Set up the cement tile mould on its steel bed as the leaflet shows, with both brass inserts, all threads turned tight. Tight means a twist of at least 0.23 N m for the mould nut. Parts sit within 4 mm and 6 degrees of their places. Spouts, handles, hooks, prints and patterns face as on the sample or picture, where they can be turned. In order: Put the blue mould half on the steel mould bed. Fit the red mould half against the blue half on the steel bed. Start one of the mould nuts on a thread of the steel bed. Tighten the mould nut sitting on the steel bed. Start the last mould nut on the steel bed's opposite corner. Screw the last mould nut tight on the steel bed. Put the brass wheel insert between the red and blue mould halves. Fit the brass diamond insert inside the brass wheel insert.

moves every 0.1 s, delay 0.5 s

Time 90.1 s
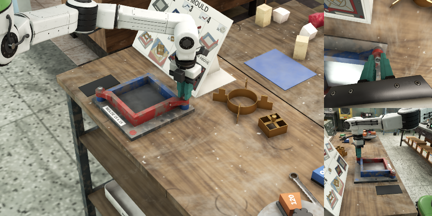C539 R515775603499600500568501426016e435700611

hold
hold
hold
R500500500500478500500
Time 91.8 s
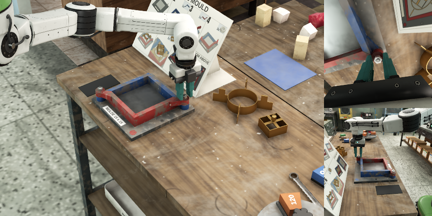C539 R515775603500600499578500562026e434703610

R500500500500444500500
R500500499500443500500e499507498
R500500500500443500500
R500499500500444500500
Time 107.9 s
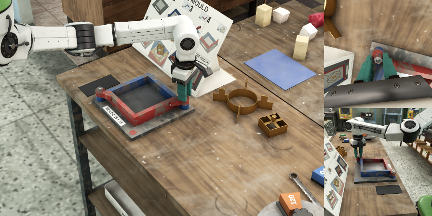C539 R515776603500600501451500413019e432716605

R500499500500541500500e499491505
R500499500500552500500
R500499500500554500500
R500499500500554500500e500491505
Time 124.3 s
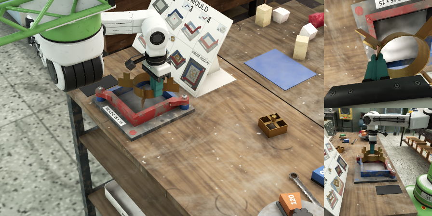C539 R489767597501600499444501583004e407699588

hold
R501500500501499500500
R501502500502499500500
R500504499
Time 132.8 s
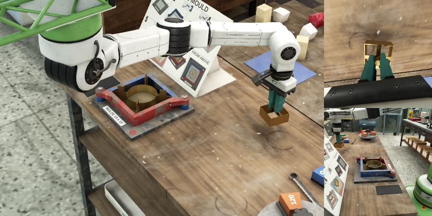C539 R585764579501600501442500581015e502696578

R444500516499508501500e445501519
R444500517499508501500
R444499517500508500500
R444500516500508500500
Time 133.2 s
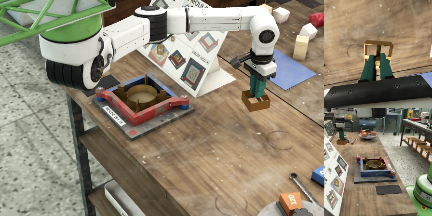C539 R565757584501600501450500587015e482695590

R445500516500507500500e445500504
R445499516500507501500e447498501
R445499516500508501500e446497498
R445500516499508501500e446497495
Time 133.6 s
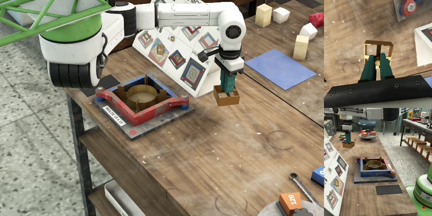C539 R542757591501600501460500592015e460696596

R446499516499508500500e448496492
R445499516500507500500e449495489
R445499516500507500500e450495486
R447500516500507500500e453495484
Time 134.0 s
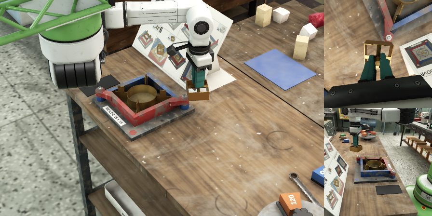C539 R519758598500600501471499596015e437696597

R451503514500506501500e459498483
R459507512500505501500e466499484
R474511508500505500500e480502489
R488512504
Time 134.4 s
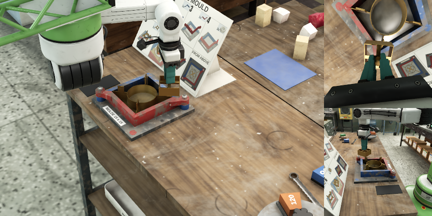C539 R497758605501600500481500598015e415694592

R496508501
hold
hold
R501499499500501500500
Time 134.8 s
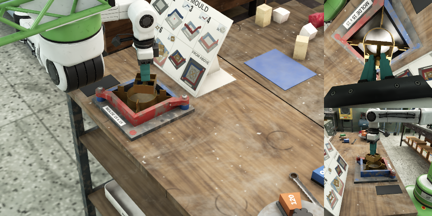C539 R480761610500600500490500599015e401694586

hold
hold
R500503500
R500507500
R500508499
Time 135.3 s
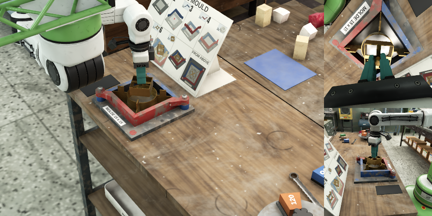C539 R479763610500600500490500600015e400695585

R500506500500499500500
R499506500
R500506500
R500504499
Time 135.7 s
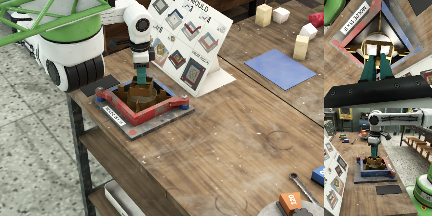C539 R479764610500600500491500600015e400696585

hold
hold
hold
R500503500
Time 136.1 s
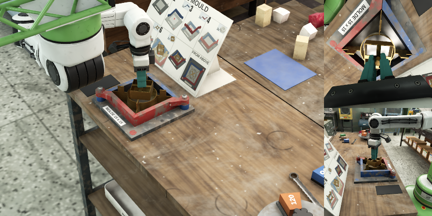C539 R479767610500600500490500600015e401698585

R500508500
R500513500
R500514500
R500511500
R500507500
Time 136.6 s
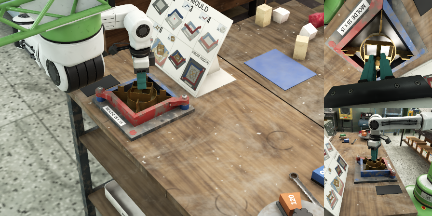C539 R479768610500600500490500600015e401699585

hold
hold
R500501500500500500519
hold
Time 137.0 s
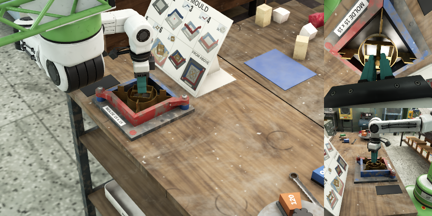C539 R479774610500600500490500600015e401702584

hold
hold
hold
hold
hold
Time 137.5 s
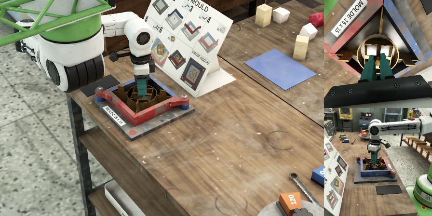C539 R479775610500600500490500600015e401702584

hold
R500492499
R499482499500500500536e497488502
R496471498e493481502
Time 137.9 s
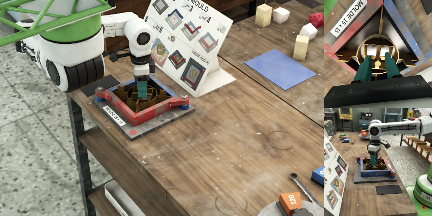C539 R479775610500600500490500600034e401703584

R492463495
R487457490
R483454488
R482458487
R484464489e482478492
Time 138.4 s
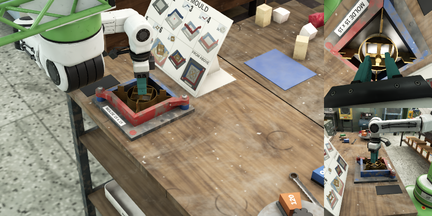C539 R478769609500600500490500600035e400698584

R489474492
R493483495
R497493497
hold
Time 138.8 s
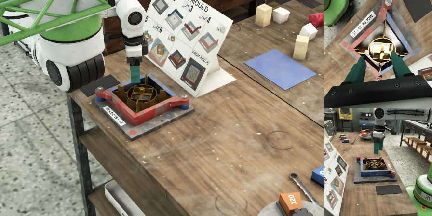C539 R472751605501600500490500600070e392689582

hold
hold
hold
hold
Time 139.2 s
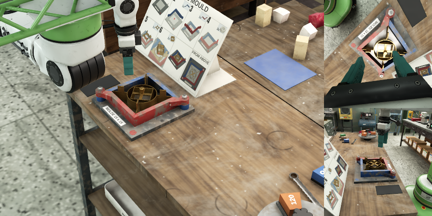C539 R469743603501600500490500600070e389684580

hold
hold
hold
hold
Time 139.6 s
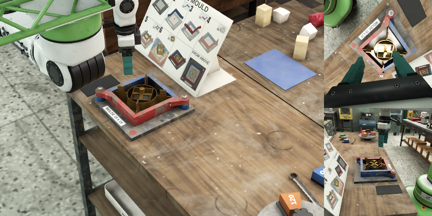C539 R469743603500600500490500600070e389684580

hold
hold
hold
hold
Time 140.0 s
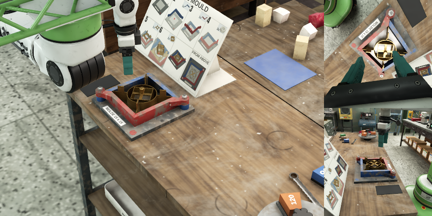C539 R469743603500600500490500600070e389684580

done
